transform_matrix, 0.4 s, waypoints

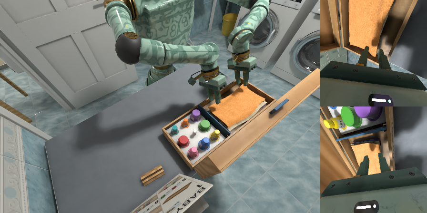R 561 -74 883, 43 1 -90, -90 0 -43, 28. L 562 109 879, 43 1 -90, -90 0 -43, 28. Base. Camera 790 -471 1422, -52 27 -81, 56 83 -8
right matrix: 0.002 -0.902 0.431 0.561 -1.000 0.001 0.007 -0.074 -0.006 -0.431 -0.902 0.883; gripper: 0.028
left matrix: 0.004 -0.903 0.431 0.562 -1.000 0.000 0.009 0.109 -0.008 -0.431 -0.903 0.879; gripper: 0.028
base: 0.000 0.000 0.000

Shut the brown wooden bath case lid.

right matrix: 0.002 -0.917 0.399 0.536 -1.000 0.000 0.005 -0.088 -0.005 -0.399 -0.917 0.913; gripper: 0.035
left matrix: 0.022 -0.903 0.430 0.564 -1.000 -0.016 0.017 0.115 -0.008 -0.430 -0.903 0.926; gripper: 0.033
